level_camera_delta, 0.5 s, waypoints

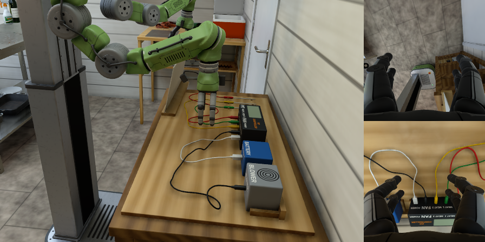R 98 429 933, 4 100 0, 12 0 99, 95, tips 18 -55 146, 18 56 147, -18 56 147, -18 -55 147. L 13 367 1738, -12 98 15, 91 17 -38, 126, tips 18 74 147, 18 -74 147, -18 -74 147, -18 74 147. Base. Camera 535, 1 44 90, 100 -3 0

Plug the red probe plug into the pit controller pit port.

done
